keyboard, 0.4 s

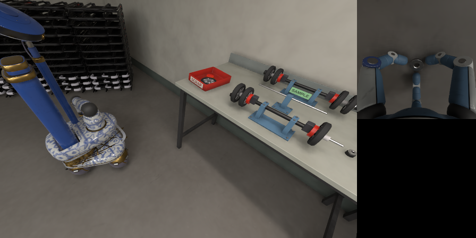R -1020 1355 1263, -1 100 0, -97 0 -24, 41, tips 0 -29 132, 25 14 132, -25 14 132. Base. Camera 1357, 3 68 73, 100 -5 0

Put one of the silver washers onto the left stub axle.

> a1 f2
